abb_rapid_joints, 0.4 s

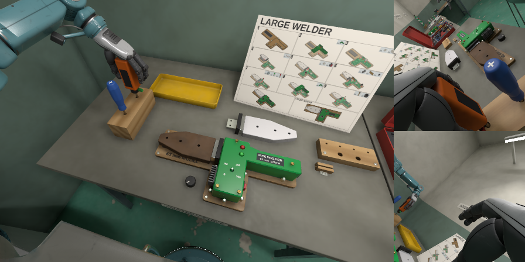R joints -20 49 47 105 145 -72 -76, 378 -387 976, 45 68 -58, 32 49 81, 96, tips 15 -11 123, 24 106 124, 6 106 125. L joints 95 52 -77 57 120 -88 -83, 573 356 917, 1 -2 -100, -4 100 -2, 64, tips 15 -7 124, 23 -86 125, 6 -87 125. Torso joints 220. Base. Head 16 53. Camera 176 20 1264, 57 16 -80, 28 -96 0
T_ROB_R: MoveAbsJ [-20.4,48.8,46.6,105.4,145.4,-72.5,-76.1], vmax, fine, tool0;
T_ROB_R: g_MoveTo 96.0;
T_ROB_R: Set_thumb [15.4,-11.3,123.3];
T_ROB_R: Set_index [23.6,106.0,124.0];
T_ROB_R: Set_middle [6.5,105.7,124.9];
T_ROB_L: MoveAbsJ [94.5,51.7,-77.1,57.1,120.2,-87.9,-82.8], vmax, fine, tool0;
T_ROB_L: g_MoveTo 64.5;
T_ROB_L: Set_thumb [15.2,-7.1,124.3];
T_ROB_L: Set_index [23.5,-86.1,125.3];
T_ROB_L: Set_middle [6.4,-87.0,125.3];
Set_torso [220.0];
Set_base [0.0,0.0,0.0];
Set_head [16.0,53.4];

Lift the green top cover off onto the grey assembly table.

T_ROB_R: MoveAbsJ [-21.1,49.2,44.3,109.8,142.0,-65.3,-73.5], vmax, fine, tool0;
T_ROB_R: g_MoveTo 83.8;
T_ROB_R: Set_thumb [15.4,-1.7,124.2];
T_ROB_R: Set_index [23.6,91.0,125.0];
T_ROB_R: Set_middle [6.3,94.8,125.2];
T_ROB_L: MoveAbsJ [97.7,51.8,-78.9,57.2,121.4,-89.1,-81.7], vmax, fine, tool0;
T_ROB_L: g_MoveTo 81.5;
T_ROB_L: Set_thumb [15.2,3.9,124.3];
T_ROB_L: Set_index [23.5,-97.1,125.3];
T_ROB_L: Set_middle [6.4,-97.0,125.3];
Set_base [-0.1,-0.2,0.0];
Set_head [16.1,53.3];
